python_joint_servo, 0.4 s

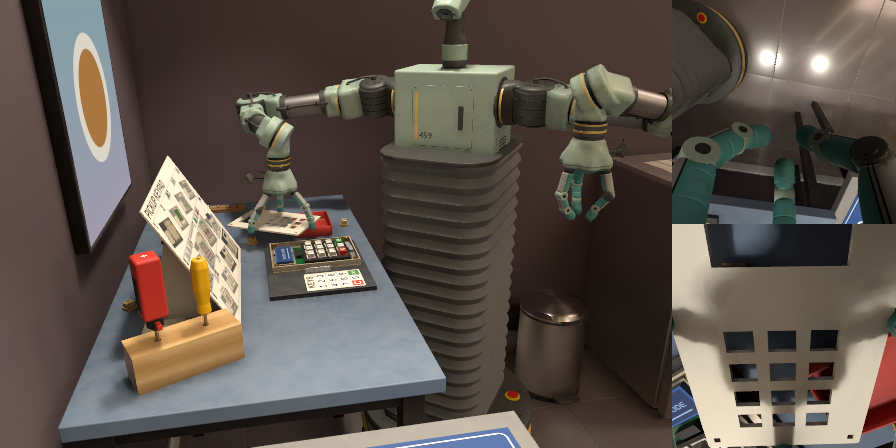R joints 71 72 -80 129 -133 106 44, 357 -345 913, 0 -1 -100, -93 37 -1, 142, tips 0 -93 139, 79 45 141, -76 43 142. L joints 82 78 -64 127 -130 134 81, 342 383 1049, 0 0 -100, 17 99 0, 25, tips 0 20 147, 18 -10 147, -18 -10 147. Torso joints 384. Base. Camera 1516 522 1446, -80 -48 -35, -51 86 -4
right.servo_j([1.241, 1.265, -1.391, 2.244, -2.328, 1.851, 0.769])
right.gripper.move(0.142)
right.move_thumb(0.000, -0.093, 0.139)
right.move_index(0.079, 0.045, 0.141)
right.move_middle(-0.076, 0.043, 0.142)
left.servo_j([1.427, 1.357, -1.110, 2.212, -2.262, 2.331, 1.409])
left.gripper.move(0.025)
left.move_thumb(0.000, 0.020, 0.147)
left.move_index(0.018, -0.010, 0.147)
left.move_middle(-0.018, -0.010, 0.147)
torso.move(0.384)
base.move(0.000, 0.000, 0.000)

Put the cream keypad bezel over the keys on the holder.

right.servo_j([1.341, 0.921, -1.467, 2.187, -2.357, 1.931, 0.642])
right.move_thumb(0.002, -0.077, 0.146)
right.move_index(0.064, 0.028, 0.148)
right.move_middle(-0.072, 0.040, 0.144)
left.servo_j([1.425, 1.360, -1.109, 2.214, -2.260, 2.328, 1.410])
left.move_thumb(0.000, 0.021, 0.147)
left.move_middle(-0.017, -0.010, 0.147)
base.move(0.000, 0.000, 0.001)
